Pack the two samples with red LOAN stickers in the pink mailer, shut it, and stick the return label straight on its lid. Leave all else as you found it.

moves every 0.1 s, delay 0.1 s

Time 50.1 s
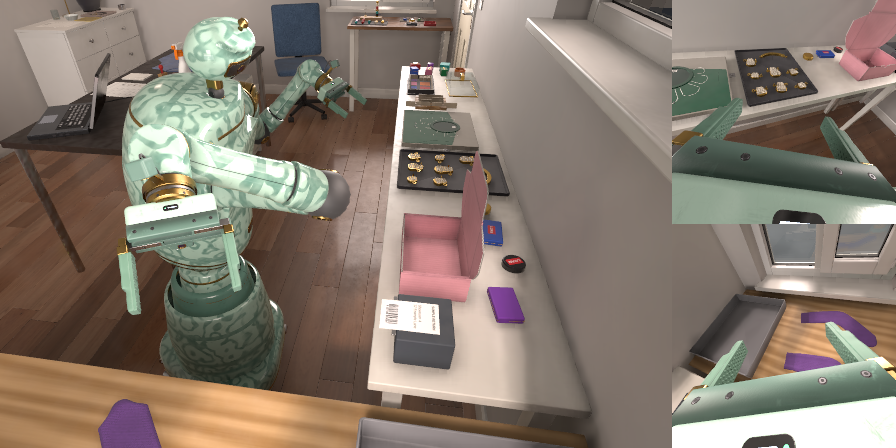C536 R455595341530550419406499465110e493603415 L511634604577543452444508418110e419662618

hold
R499497500 L499496500e495494503
R498490500e498488505 L498489500e487481509
R497482500500500499500e495479508 L498481501500500499500e483469512
R497476500e494475508 L498475501e484463512
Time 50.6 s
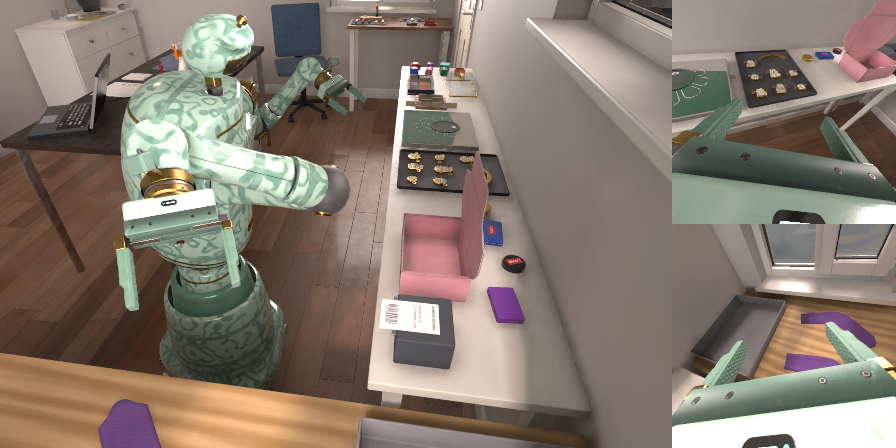C536 R454591341530550419406500465110e492598417 L511629604577542452444509418110e415654621

R498473500e493476508 L498473500e487462512
R500475500e494480507 L499476499e490466509
R500478500e494483506 L500479500e492469507
R500480500e494485506 L500481501e493471506
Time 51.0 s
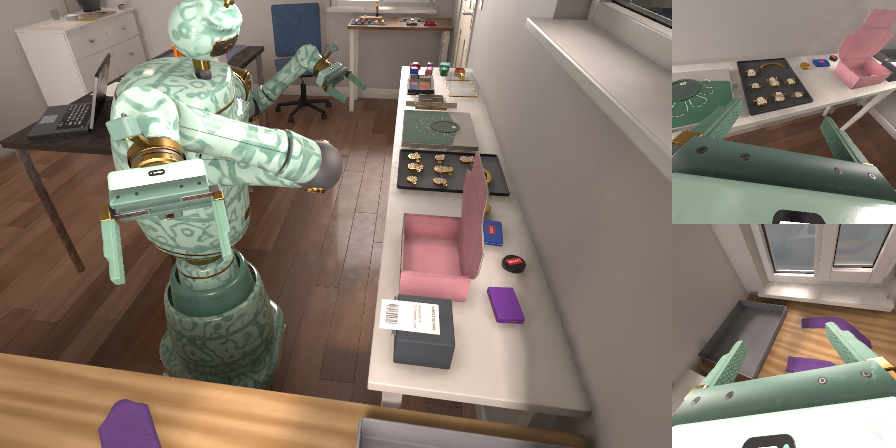C536 R454580341530550419406500465110e489588419 L511618604577542452444509418110e410639625

R501480500e494485506 L500480500e493470506
R501481500e495486506 L500481500e493470506
R501487500e495491506 L500488500e492474504
R502494500500500501500e497497504 L501495500500500501500e494483503
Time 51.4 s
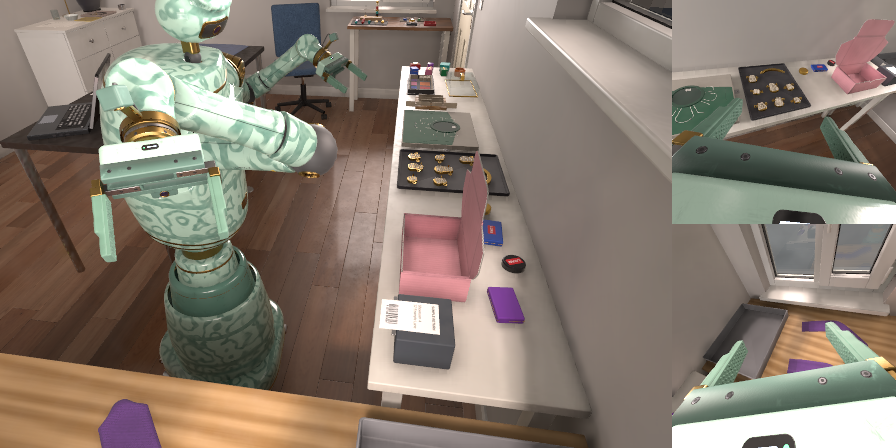C536 R454573341530550419406500465110e487583422 L511611604577542452444509418110e407627627

Le498493502
hold
hold
hold
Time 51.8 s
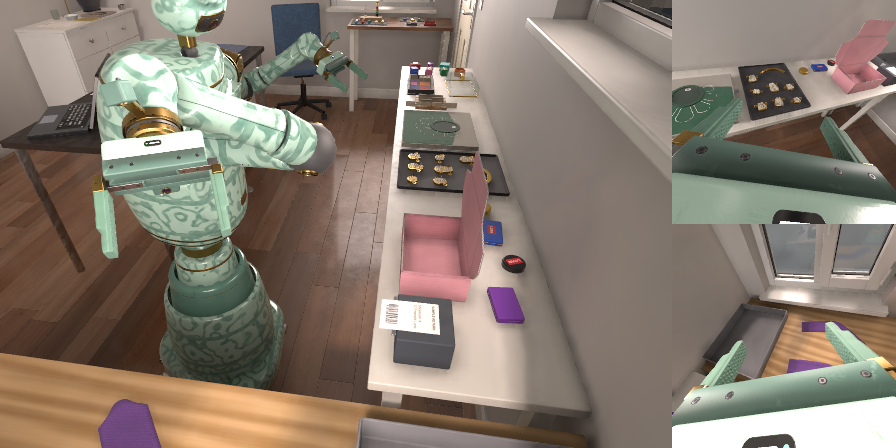C536 R455572341529550419406499465110e486583422 L511611604576543452444508418110e407625628

hold
B502500498
B505500494
B509500489
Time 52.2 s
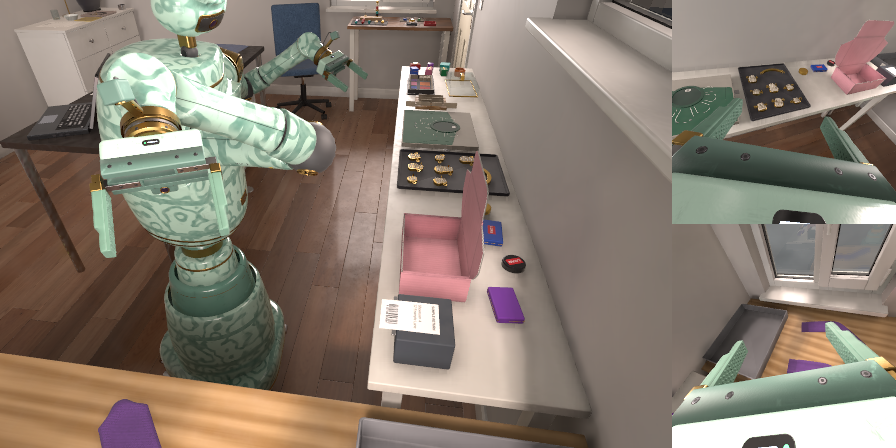C536 R454572341529550419406499466110e487583422 L513611603576543451443508418110e409625628

B513500484
B516500480
B519499476
B522499473
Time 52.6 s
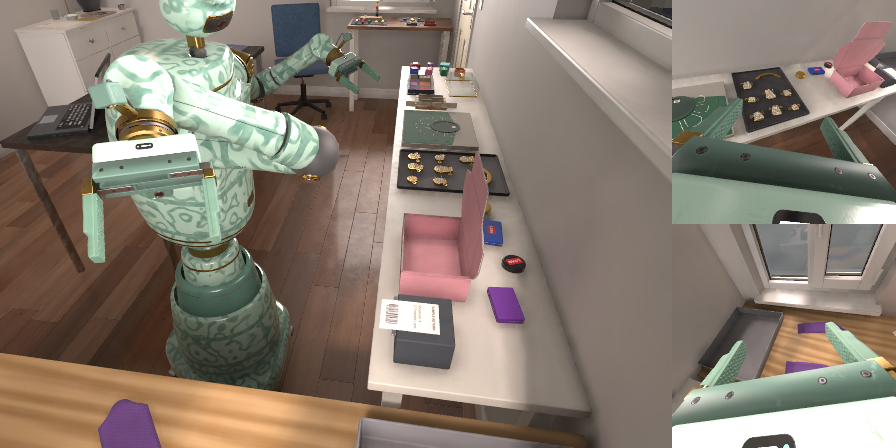C536 R451572337524550417404499472110e489583416 L525611596573543447438508422110e422625626

B525499470
B527499468
L500500500 B528499465
B530499463
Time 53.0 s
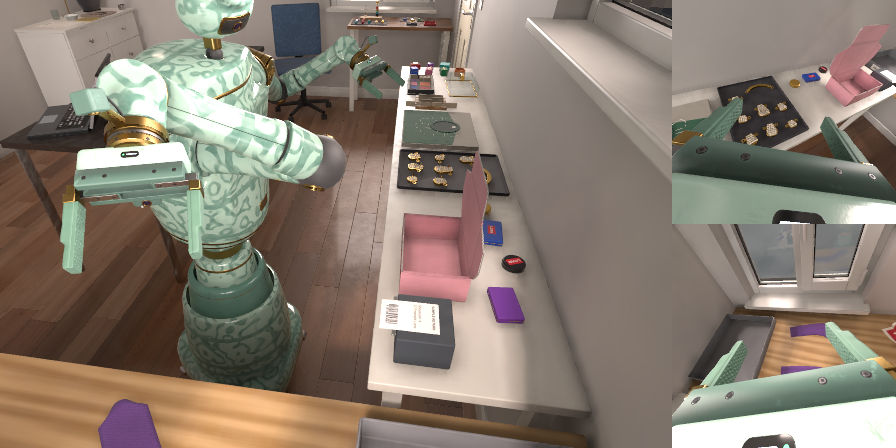C536 R448572332517550415402499479110e491583409 L542611584569543441432508427110e439625623

B531499463
B531499462
B531499462
B530499463
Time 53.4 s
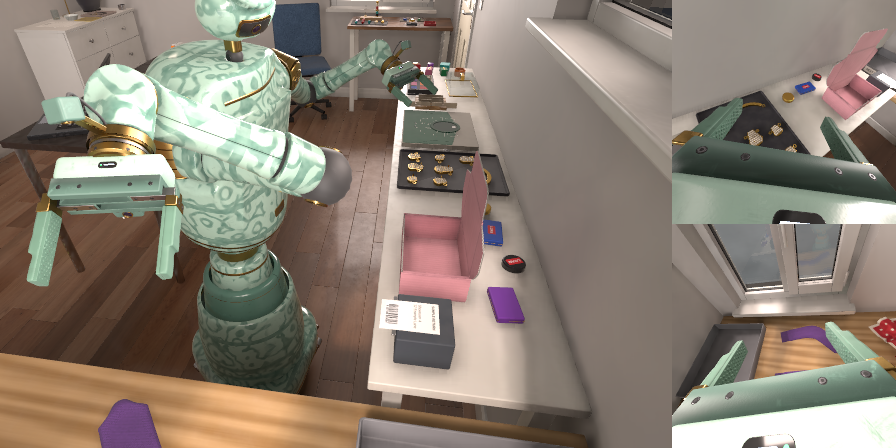C536 R441572325506550414400499492110e493583394 L567611563560543433423508436110e472625614

B529499465
B527499467
B525499469
R499500500 B523499472
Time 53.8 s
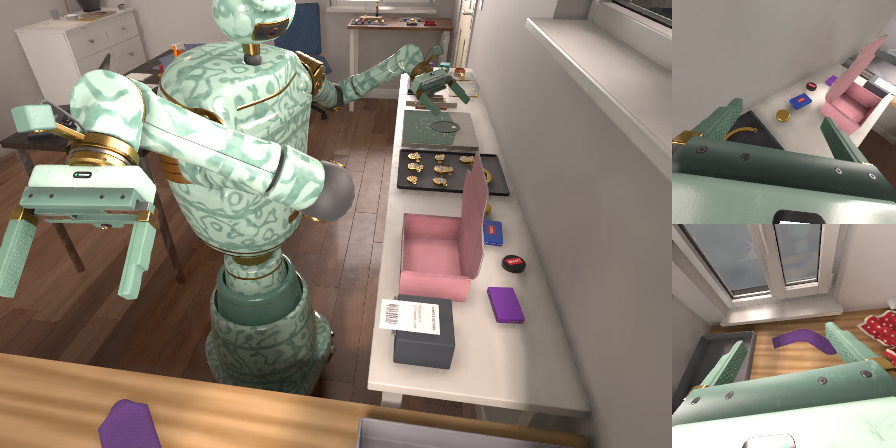C536 R436572320499550414400499501110e494583386 L582611546554543428418508443110e490625607

B521499475
B517500479
B514500483
B510500487
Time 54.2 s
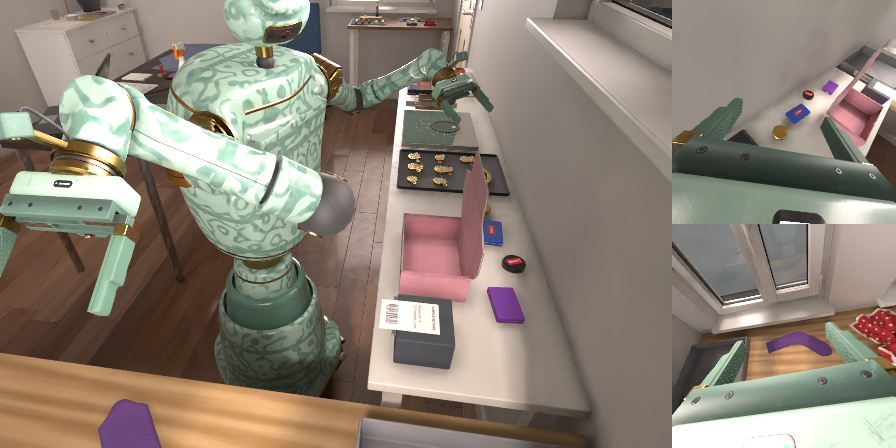C536 R431572317492550414400499509110e494583377 L594611531548543424414508450110e509625597

B507500492
hold
hold
hold
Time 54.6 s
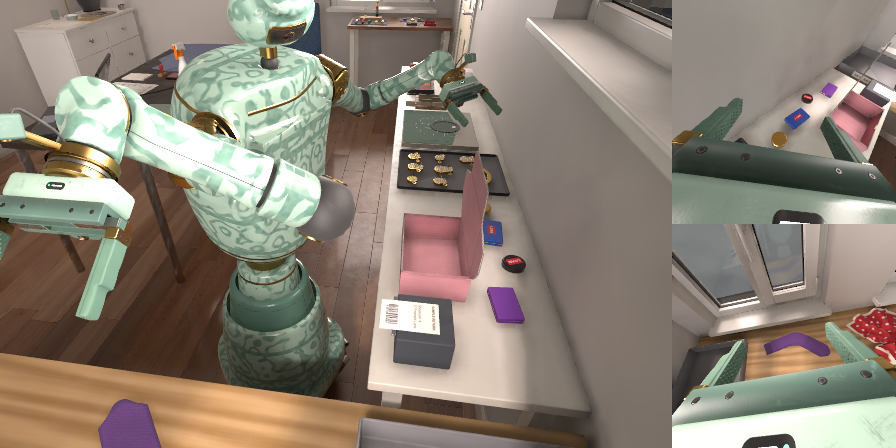C536 R430572316491550414401499510110e494583375 L596611528547543423413508451110e513625595

hold
hold
L501507487502502501472
L503515473504505502500
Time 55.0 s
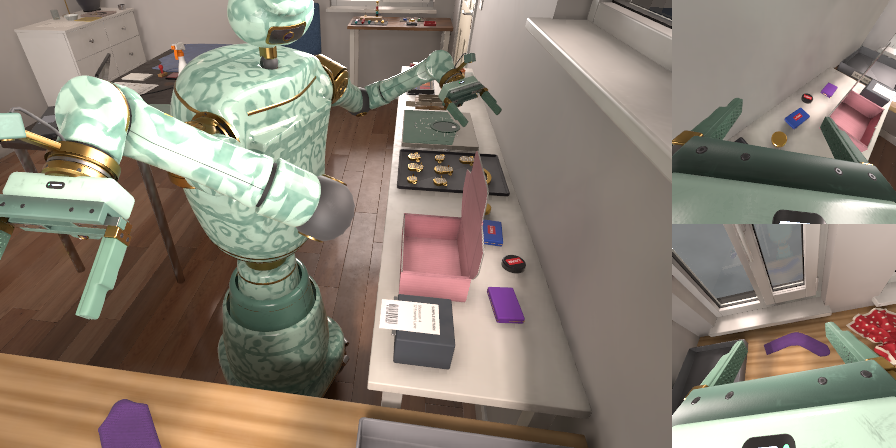C536 R430572316491550414401499510110e494583375 L596612526546544423413508452099e513624595

L505520462506508502500
L505524456506509502500
L505526454506509503500
L505526454507509503500e536485484
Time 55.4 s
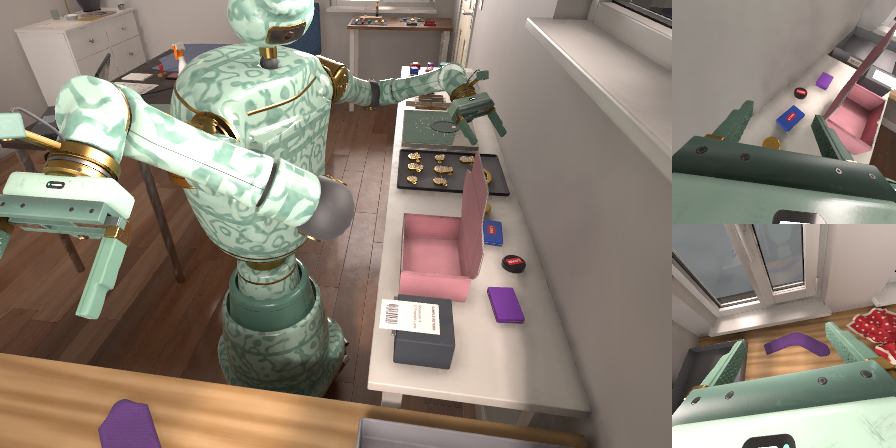C536 R430572316491550414401499510110e494583375 L599622508535552422407508464082e526617593

L506525455507509502500e536498474
L506525454507509502500e534510465
L505526454507509503500e532515459
L505525453507509503500e530515456
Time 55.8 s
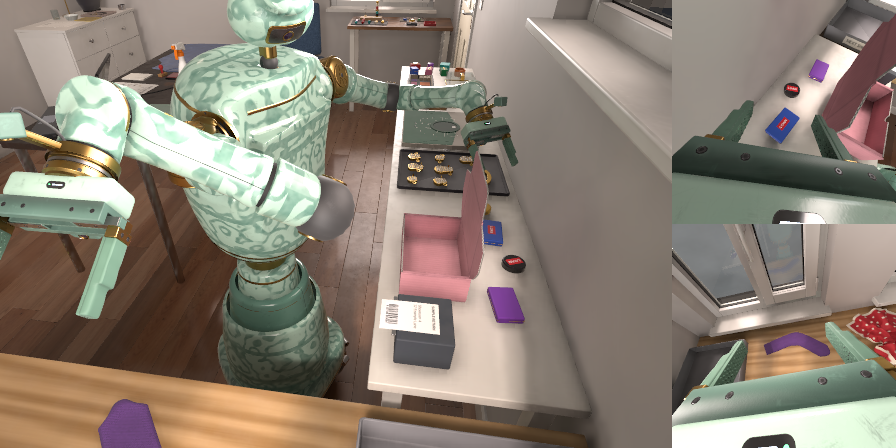C536 R430572316491550414401499510110e494583375 L602633489522562424403506477082e540619580

L505525453507509502500e528513453
L505525454508509502500
L505526454508509502500
L505527455507509502500
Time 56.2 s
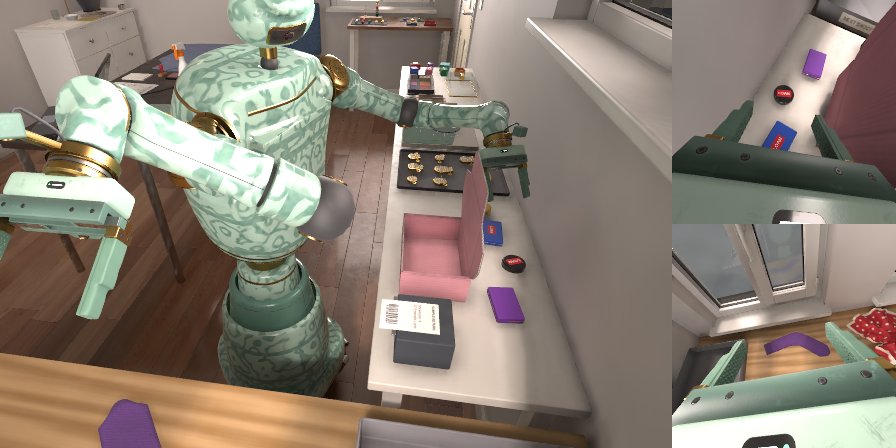C536 R430572316491550414401499510110e494583375 L605645469509570429401504491082e552623560

L504530458507509503500
L503533463507508503500
L501531473505505501500
L499526484502503500500
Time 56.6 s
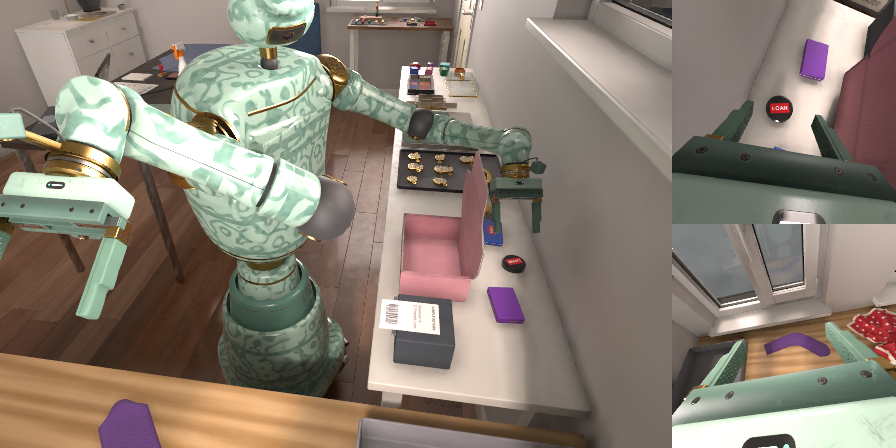C536 R430572316491550414401499510110e494583375 L607656455499576435400500502082e557623544

L499516494
hold
hold
hold
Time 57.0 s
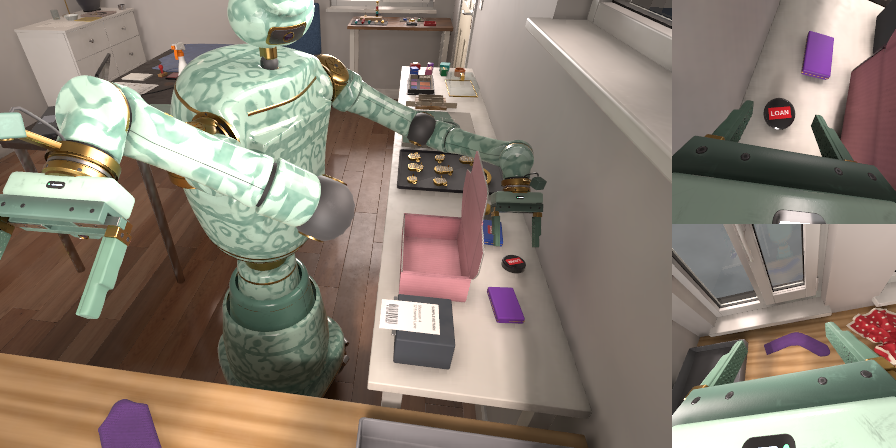C536 R430572316491550414401499510110e494583375 L607662452498576435400500503082e557625538

hold
L500510497
L501519494
L500522493
L501519494
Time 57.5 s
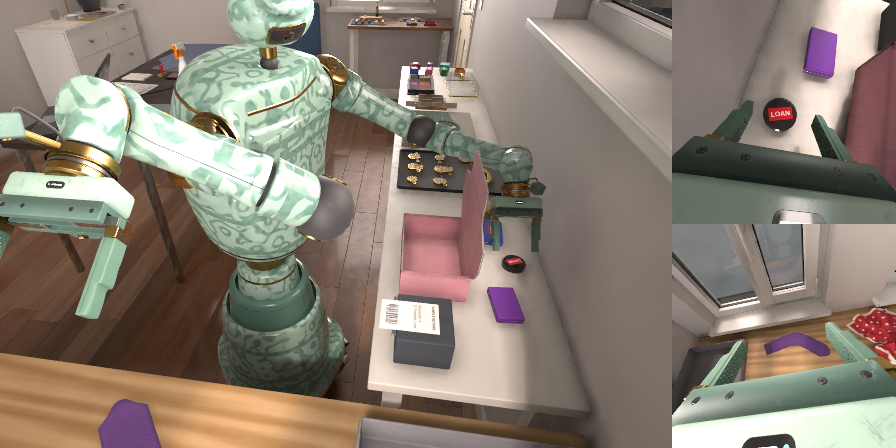C536 R430572316491550414401499510110e494583375 L607667450498576435400500503082e556627535

L500515495
L499511496
L499507498
hold
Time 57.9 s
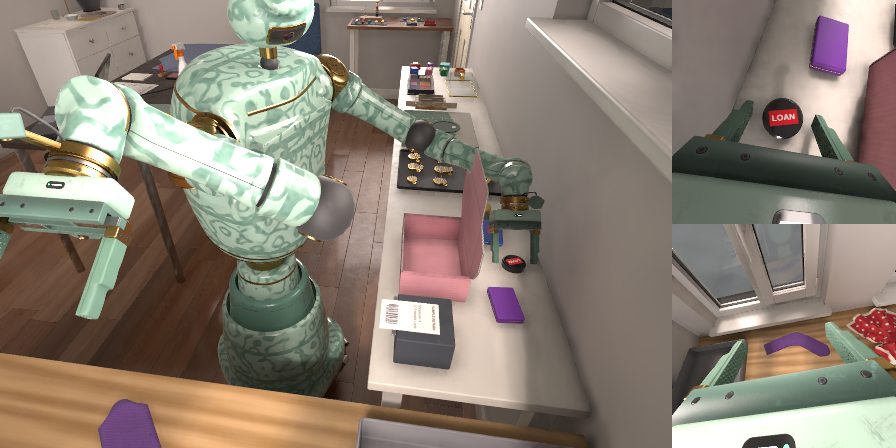C536 R430572316491550414401499510110e494583375 L607674448498576435400500503082e555628532

hold
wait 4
L499498500
hold
hold
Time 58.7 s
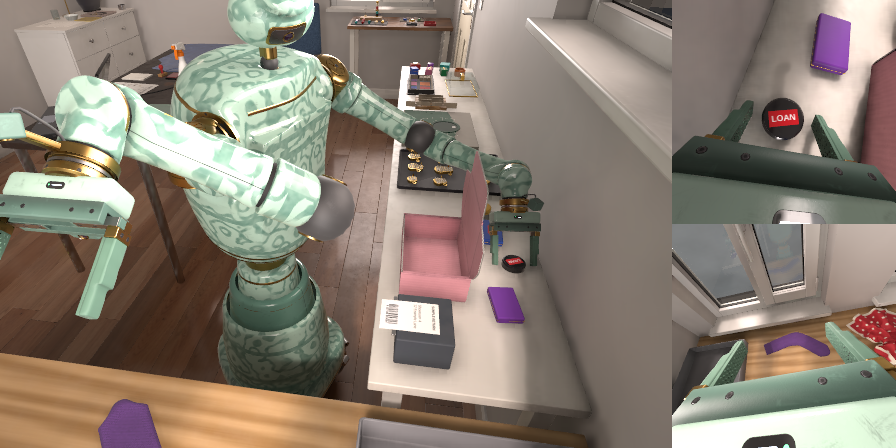C536 R430572316491550414401499510110e494583375 L607674448498576435400500503082e555628532

hold
L500500501500500500467
hold
hold
L500499500
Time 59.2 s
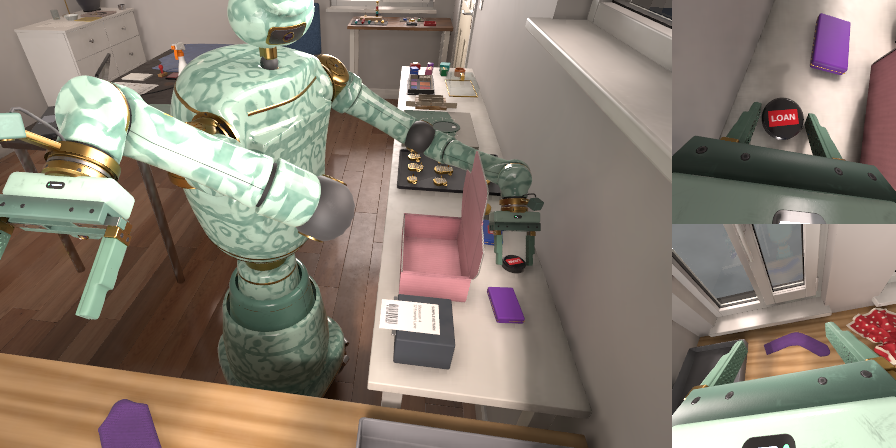C536 R430572316491550414401499510110e494583375 L608674448498576435400500503055e555628533

hold
hold
L499492503
L500480507
L499466513e504492517
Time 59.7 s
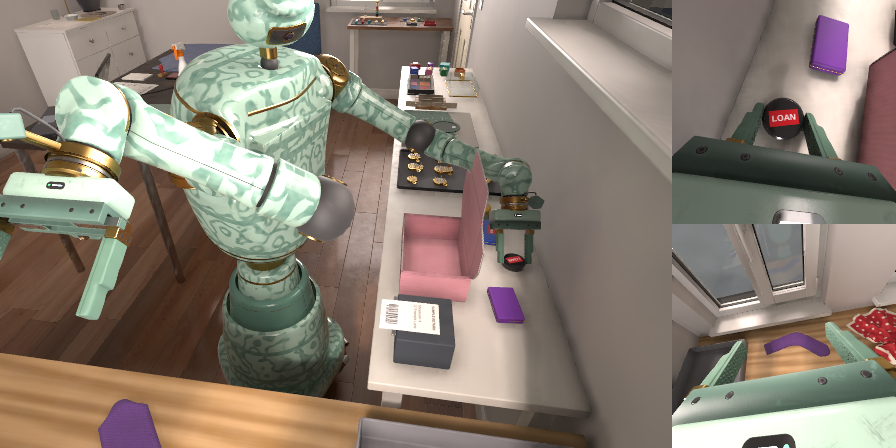C536 R430572316491550414401499510110e494583375 L608670450498576436400500503055e556627535

L498455517500500499500
L496450520499499498500
L495448521499499498500
L493449521499500498500
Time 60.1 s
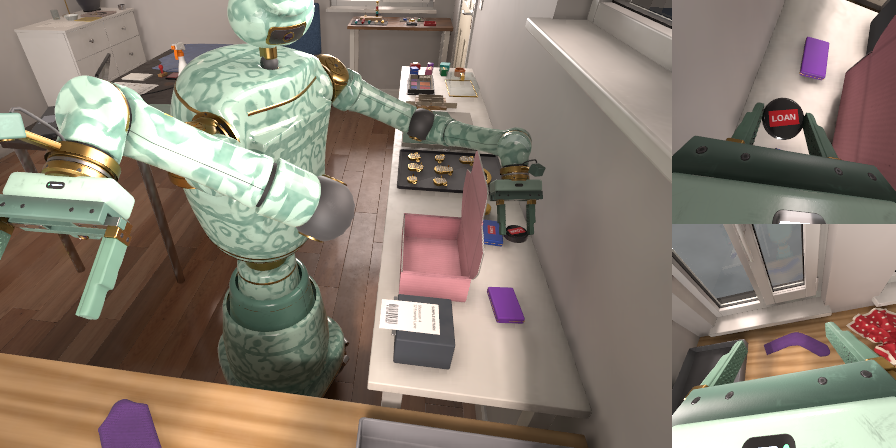C536 R430572316491550414401499510110e494583375 L606650458501576435400503501055e557621546

L493449521498500498500
L492448521498500498500
L491448521498500498500
L489448520498500498500e500482518
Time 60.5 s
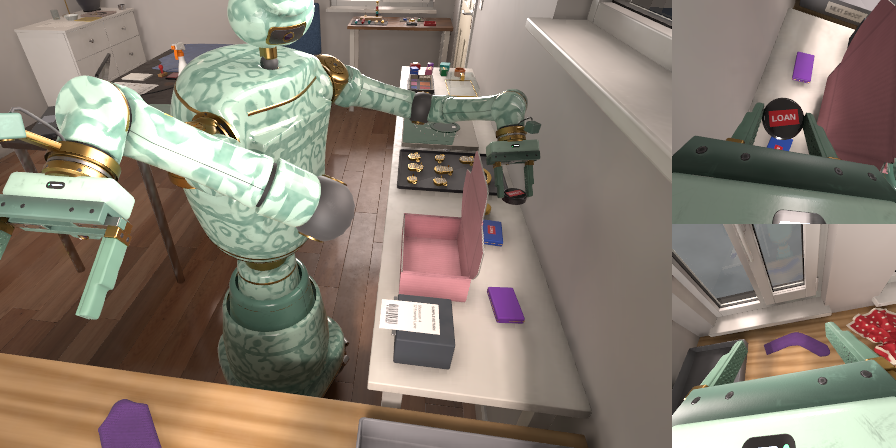C536 R430572316491550414401499510110e494583375 L602629467504575433400507501055e558613557

L487449519498500498500
L484449518498500497500
L481449517498500497500
L475453513497501498500
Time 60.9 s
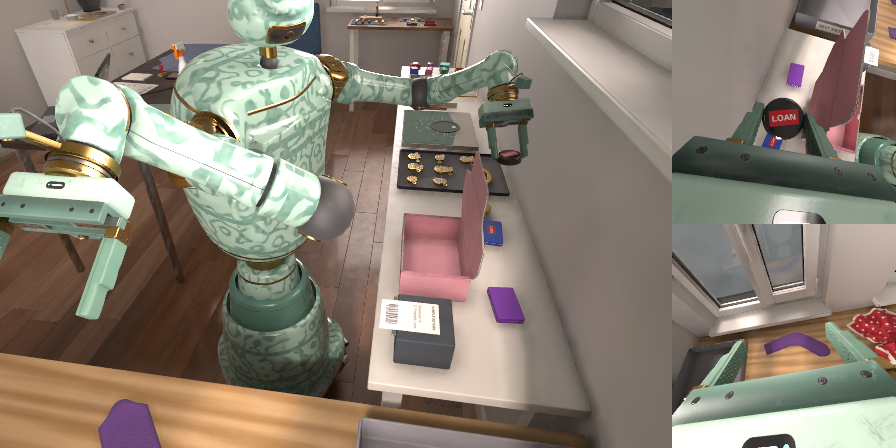C536 R430572316491550414401499510110e494583375 L595607475508573432401511500055e557605564

L467458507497501499500
L459468499496502500500
L452481490496502500500
L450496482497502501500e501510494
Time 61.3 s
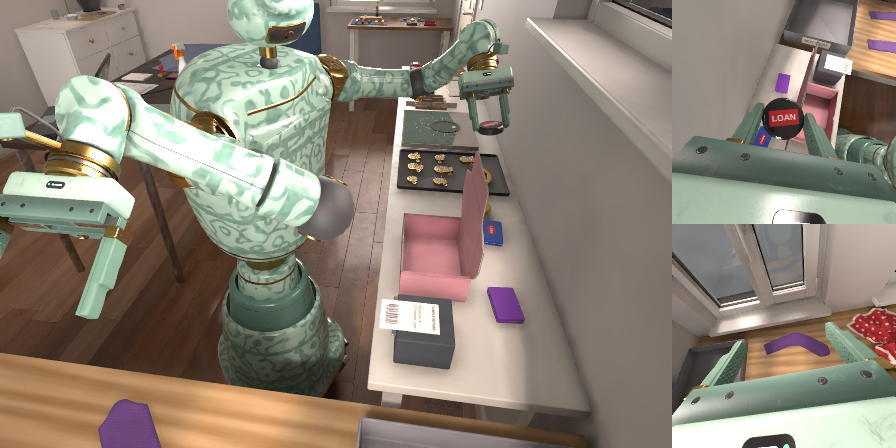C536 R430572316491550414401499510110e494583375 L579594474508569428401513501055e556602567

L452509476497502502500e503516486
L457520471498502503500e503520482
L463527470499502503500e503521479
L470533469501501503500
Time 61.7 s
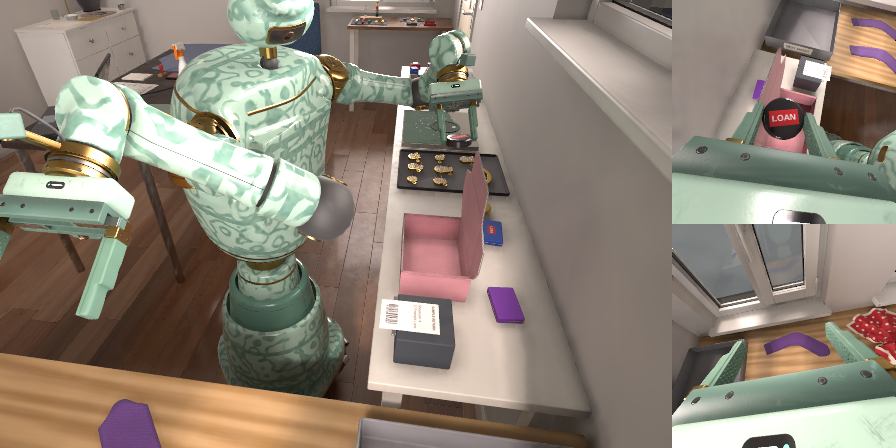C536 R430572316491550414401499510110e494583375 L561602462504568426401510503055e558609560

L477538468502500503500
L484541469502499503500
L490544470503498503500
L495546471504497503500
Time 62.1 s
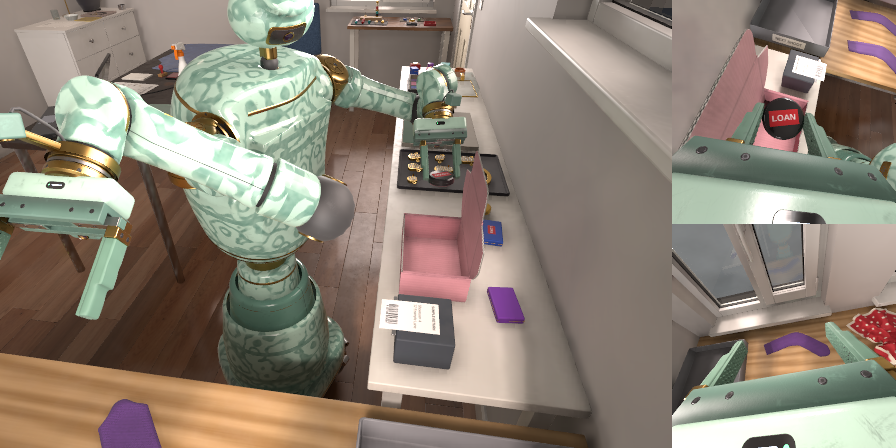C536 R430572316491550414401499510110e494583375 L554620449502570429400505502055e558618549

L500547471505497502500
L503548473505497502500
L504548476505497502500
L503545482504497501500e488521485
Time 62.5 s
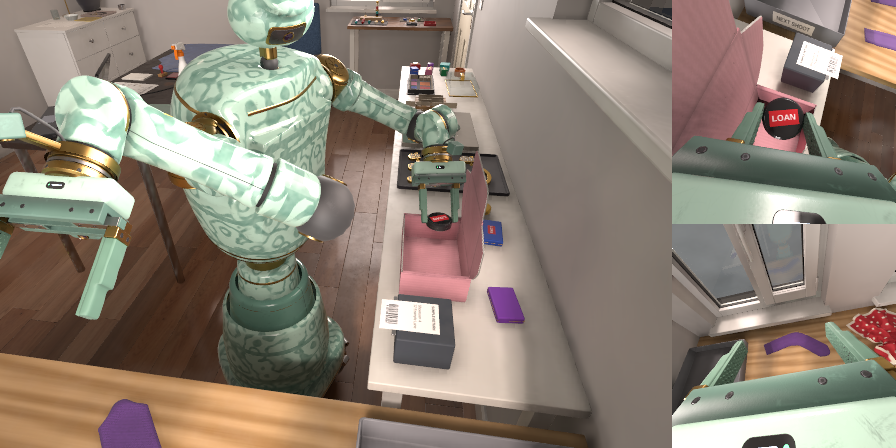C536 R430572316491550414401499510110e494583375 L555640437501575434400501499055e556626539

L503538490
L501526497501499500500
L501511500
hold
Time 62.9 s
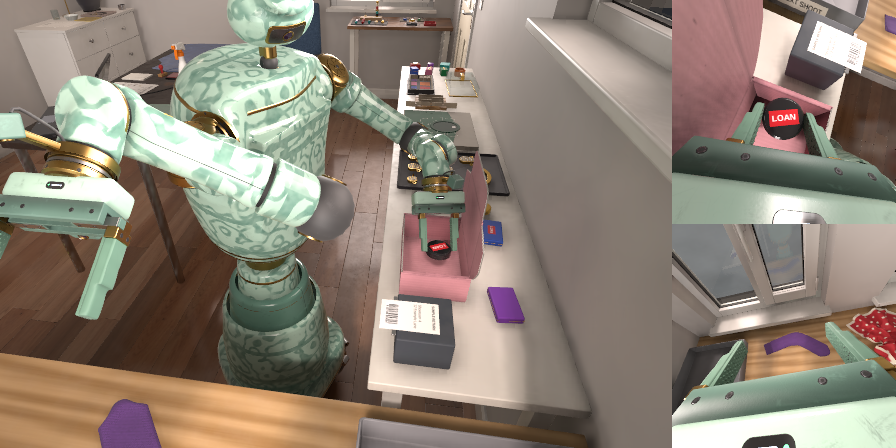C536 R430572316491550414401499510110e494583375 L556652434502577436400500497055e552632538

hold
L500500501
L500506501
L500516501
L501526500499499500500
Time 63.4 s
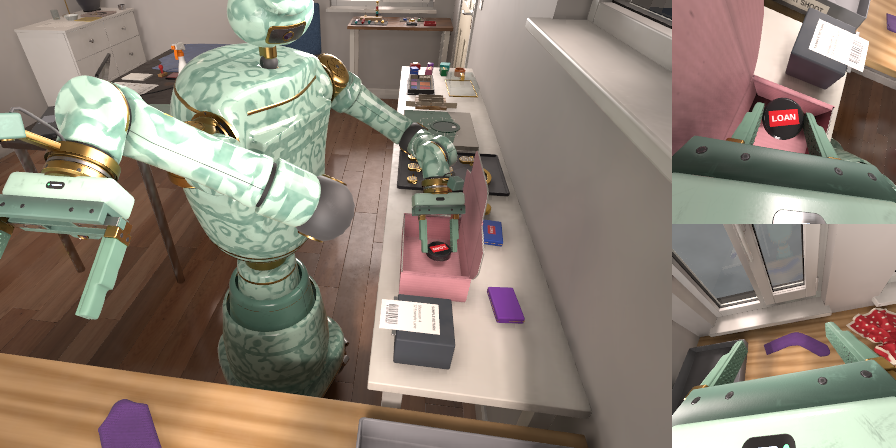C536 R430572316491550414401499510110e494583375 L556654434502577436400500497055e551633538

L501533500
L501532501500499500500
L500528501
L500522501
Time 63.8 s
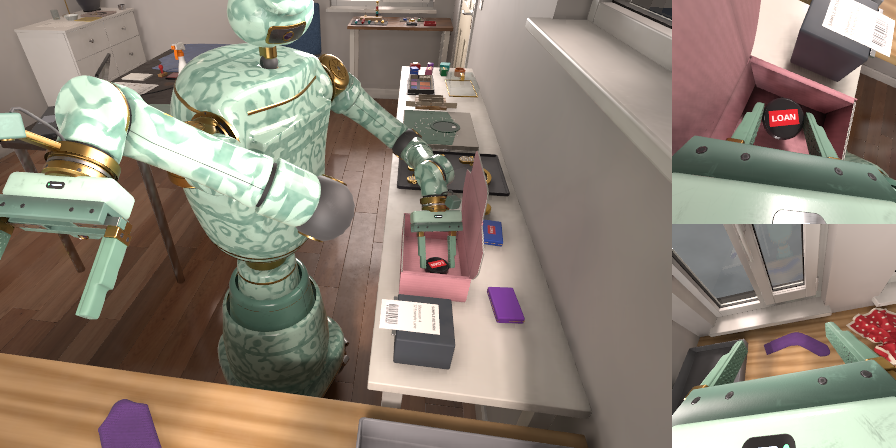C536 R430572316491550414401499510110e494583375 L557667434503577436400500495055e546639540

L500515501
L499508500
L499503500
hold
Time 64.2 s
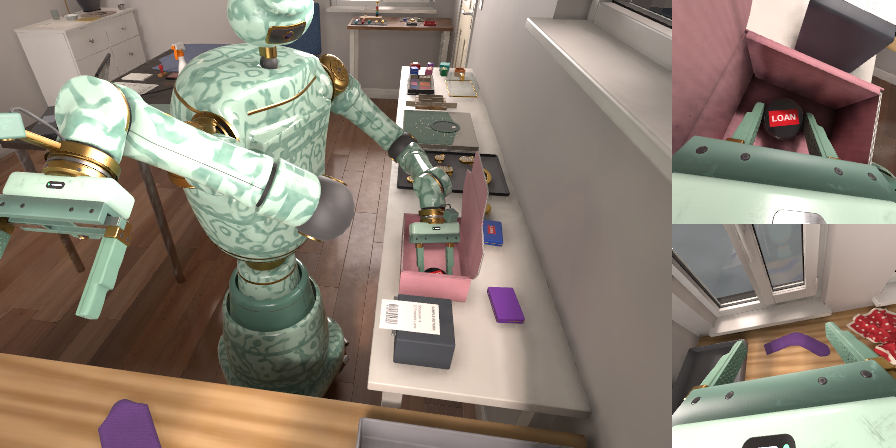C536 R430572316491550414401499510110e494583375 L556673434503577436400500495055e544640540

hold
L500499501500500500514
hold
hold
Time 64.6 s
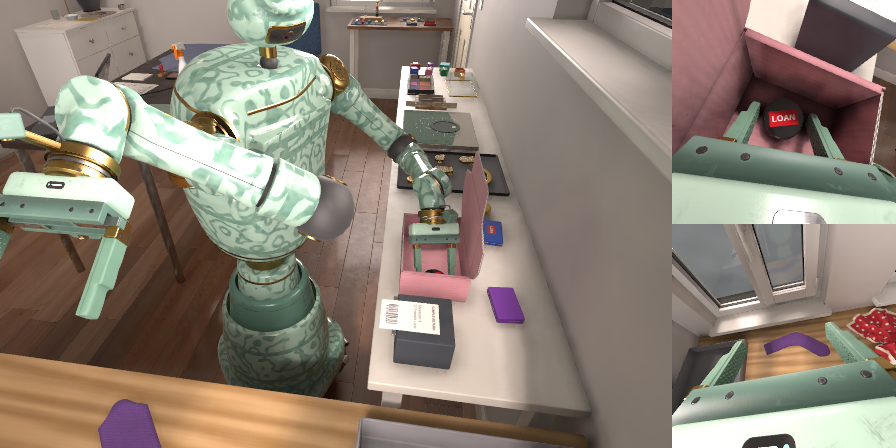C536 R430572316491550414401499510110e494583375 L557673434503577436400500495069e544640540

L500500500
L500497500
L500484500
L500469502
L500459507501501500500
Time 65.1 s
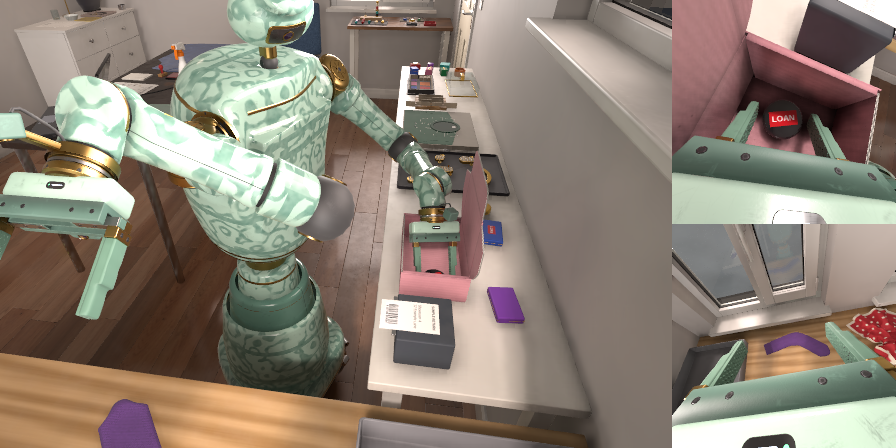C536 R430572316491550414401499510110e494583375 L557668434503577436400500495069e547638540

L499454515502502499500
L499461529502503499500
L498472542503504499500
L498483550503504499500
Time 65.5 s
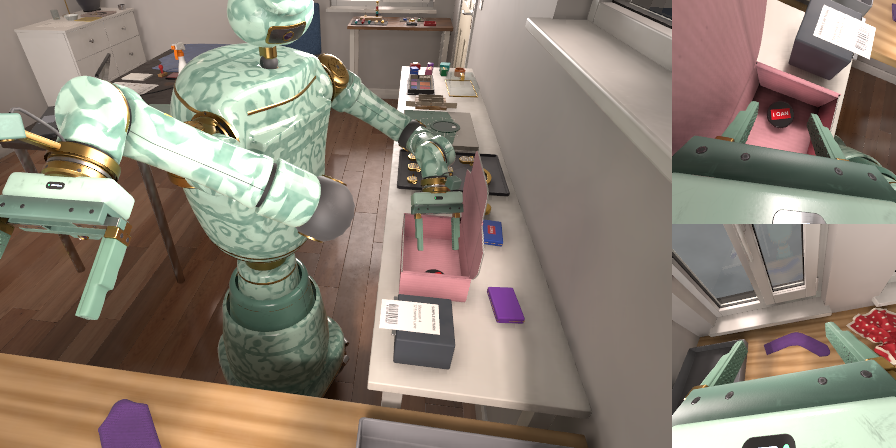C536 R430573316491550414401499510110e494583375 L556651443502578438400502498069e552628549

L498490554503504498500e493484549
L500495556503504498500
L502497557504504498500
L504499557504504499500
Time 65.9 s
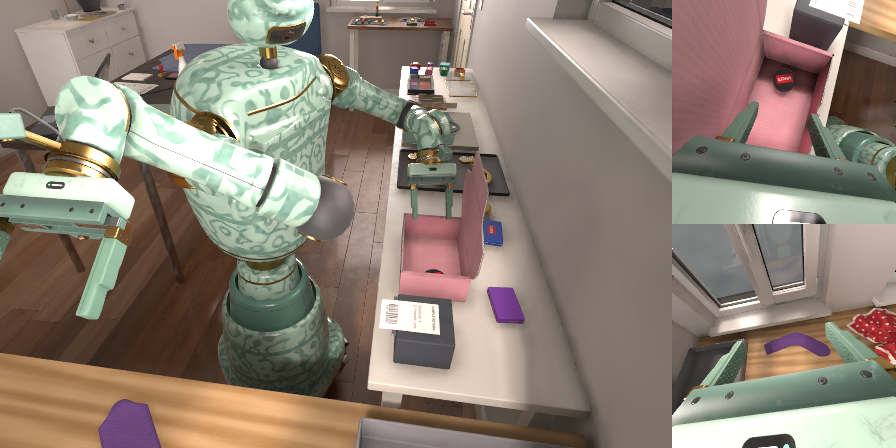C536 R430572316491550414401499510110e494583375 L555647466502581441400505504069e547620571

L507500556503504499500
L513501554503503498500
L520501552504503497500
L530500545504502497500
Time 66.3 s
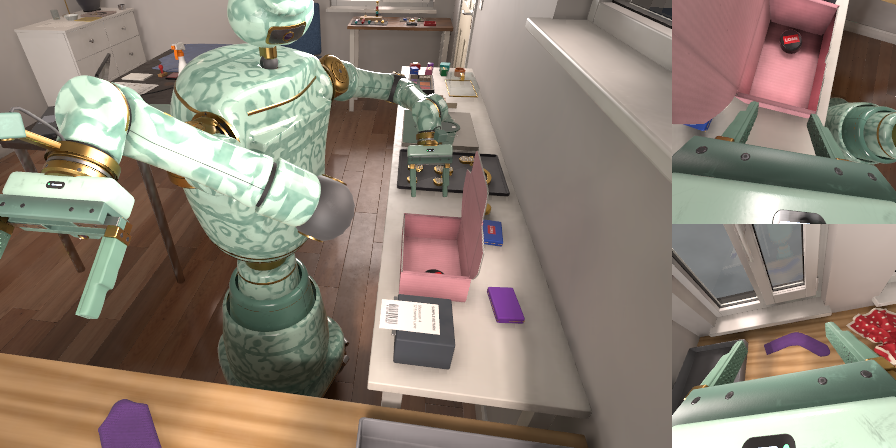C536 R430572316491550414401499510110e494583375 L559647489501583445401508509069e537603590

L539499535504501498500
L548500522504501498500
L553501509504501498500
L552503493504501500500
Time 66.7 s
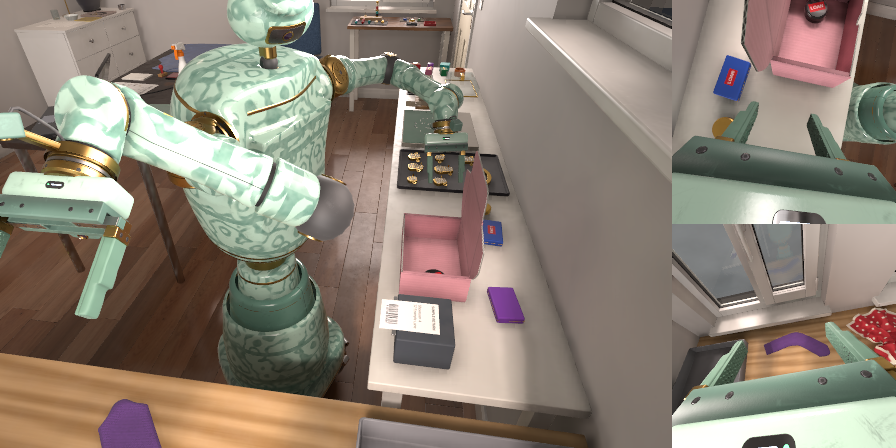C536 R430572316491550414401499510110e494583375 L577647503503586449401510512069e538601590

L548506480505502501500
L540510468505504503500
L531514461504505504500
L522519459504506504500
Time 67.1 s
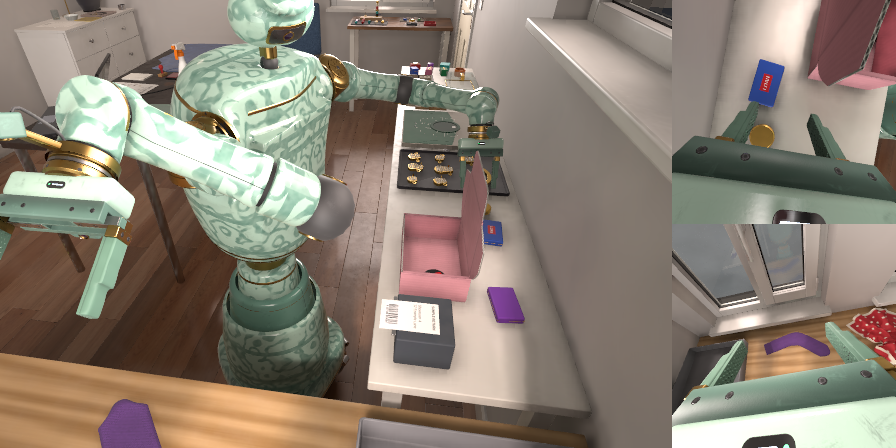C536 R430572316491550414401499510110e494583375 L594649496498588453402506516069e548610576

L515524462504506503500
L507527473504504501500
L501526484502502500500
L499517493
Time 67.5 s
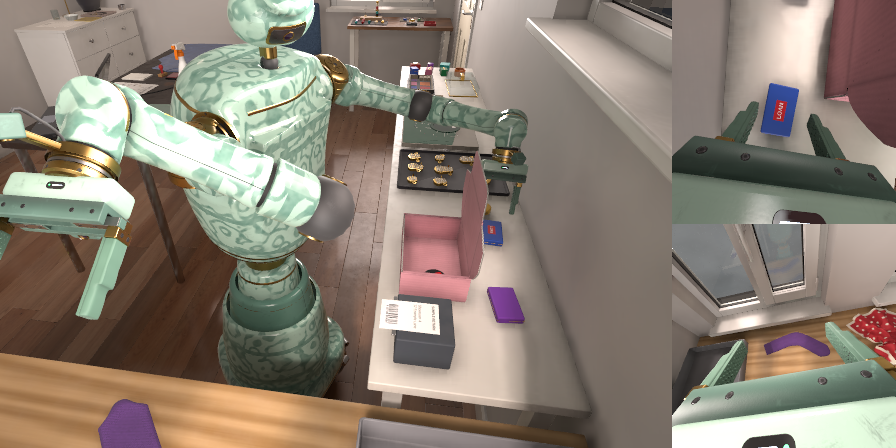C536 R430573316491550414401499510110e494583375 L602660481489590459403500524069e557616555

hold
hold
L499500500
L499501500500500500515
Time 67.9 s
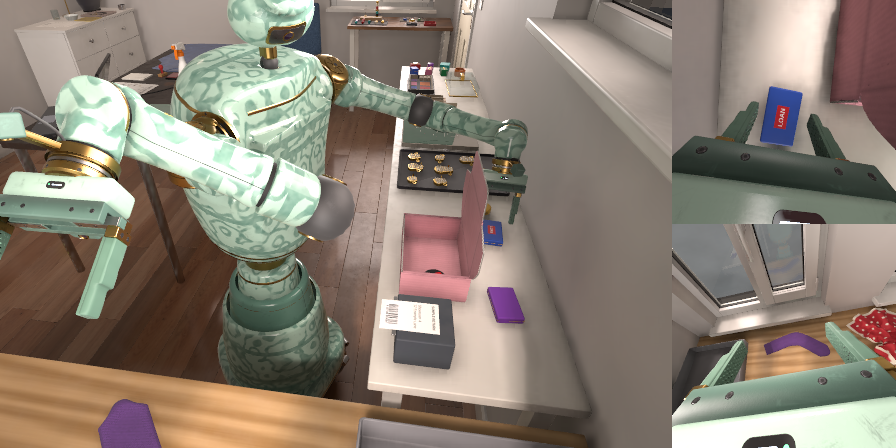C536 R430572316491550414401499510110e494583375 L602663480489590459403500525069e557617554

L499505499
L499509498500499500500
L499511497
L498512497
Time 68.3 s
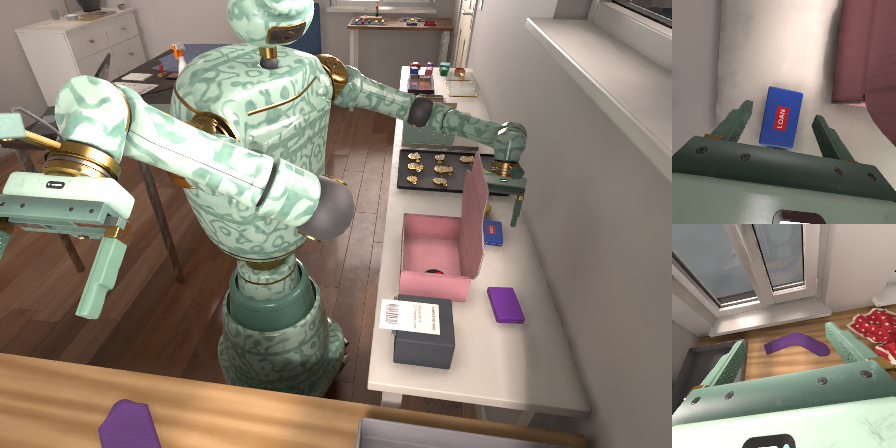C536 R430572316491550414401499510110e494583375 L602666479489590459403500524084e557618554

L498512497500499500500
L498513497
L499512498
L499511498
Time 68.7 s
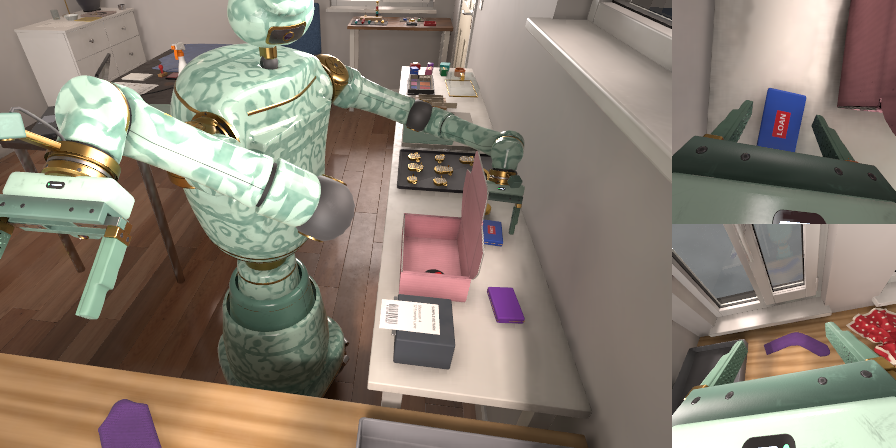C536 R430572316491550414401499510110e494583375 L601672478490590459403500523084e556621552

L499507498
hold
hold
hold
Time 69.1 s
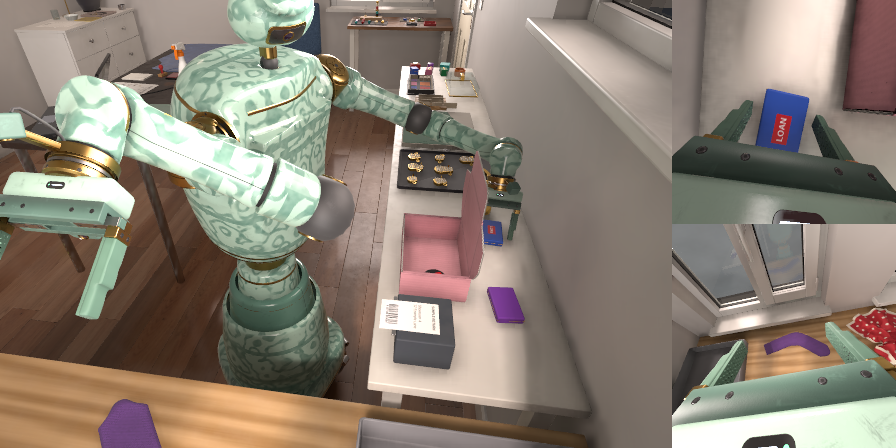C536 R430572316491550414401499510110e494583375 L601674477490590459403500523084e556622551

L500499501500500500466
hold
hold
hold
L500492502
